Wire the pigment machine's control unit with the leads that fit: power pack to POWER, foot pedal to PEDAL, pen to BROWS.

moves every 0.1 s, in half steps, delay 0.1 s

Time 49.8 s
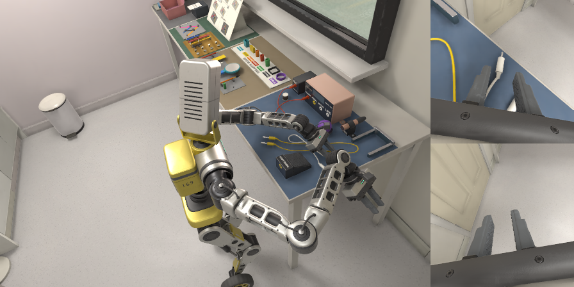C546 R602738385554565446430500429027e532716355 L590770470561566456442500418033e501754535

L503504497500502500492
L513520490
L524534485
L527540482
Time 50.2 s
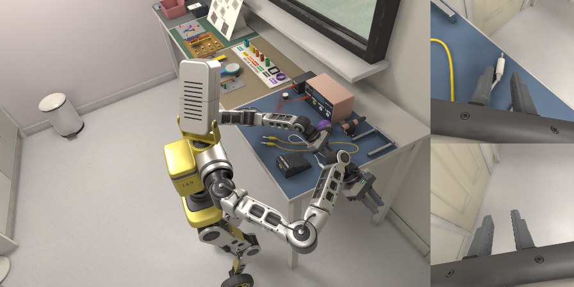C546 R601738385554565446430500429027e532716355 L593773468561566456441500419025e502754534

L524538482
L522534485
L519528488
L512516492
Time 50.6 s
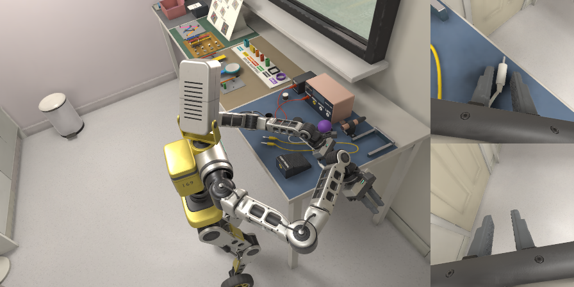C546 R602738385554565446430500429027e532716355 L598781465561566456441500419025e504755527

hold
hold
L500500500500500500474
hold
hold
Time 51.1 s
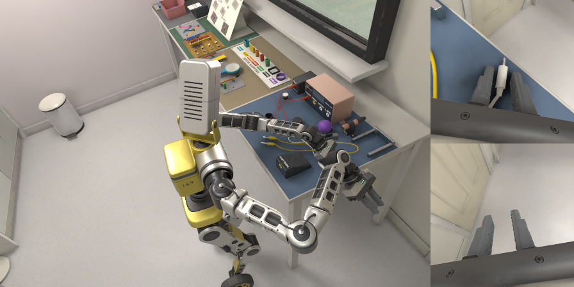C546 R602738385554565446430500429027e532716355 L599782464561566456441500419013e504755525

hold
hold
hold
L496476504500498500500
L490450510500494500500
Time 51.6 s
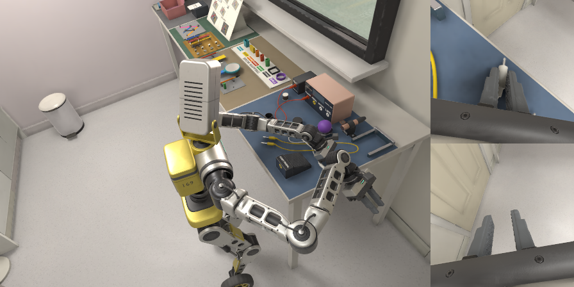C546 R602738385554565446430500429027e532716355 L599782464561566456442500419011e504755525

L488436520500484500500
L488434534500474500500
L487442562500470500500
L485454592500470500500
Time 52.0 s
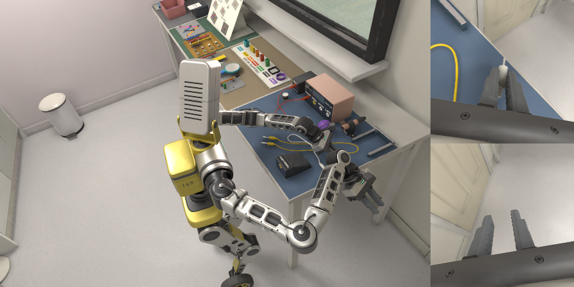C546 R602738385554565446430500429027e532716355 L596770468566566463451500413011e504753530

L483464604500468500500
L483470607500466500500
L485476609501466501500e474502542
L485482611500466503500
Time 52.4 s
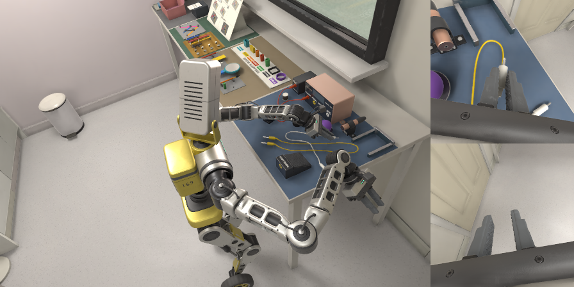C546 R602738385554565446430500429027e532716355 L592760493574565483478500403011e499752542

L485490611499466501500
L483496613500466500500
L483506613500466500500
L483512613501466501500
